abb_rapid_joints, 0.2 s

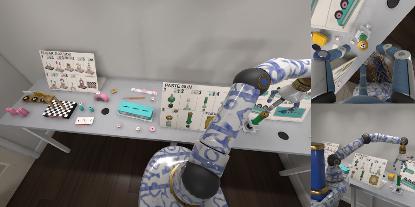R joints 34 57 -62 61 48 86 103, 337 -510 236, 0 1 -100, -99 15 0, 70, tips 0 -43 145, 37 22 145, -37 22 145. Torso joints 542. Base. Camera 14 143 779, 60 -6 -79, -11 -99 0
MoveAbsJ [34.4,57.1,-61.9,61.3,48.2,85.7,103.4], vmax, fine, tool0;
g_MoveTo 69.8;
Set_thumb [0.0,-42.8,145.2];
Set_index [37.2,21.8,145.2];
Set_middle [-36.9,21.5,145.2];
Set_torso [542.0];
Set_base [0.0,0.0,0.0];

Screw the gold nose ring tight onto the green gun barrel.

Stop;
